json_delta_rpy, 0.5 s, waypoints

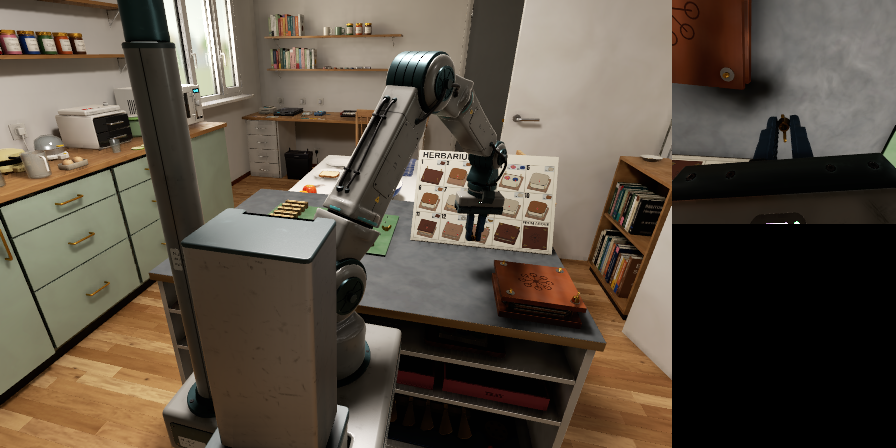R 514 -278 110, 1 1 -100, -18 98 0, 14. Base. Camera -454 -163 560, 88 24 -42, 26 -96 -1

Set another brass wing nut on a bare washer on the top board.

{"arm": {"position": {"x": -45.4, "y": -78.0, "z": -0.3}, "rotation": {"roll": -0.1, "pitch": 0.1, "yaw": -20.3}, "grip": 0.00}}
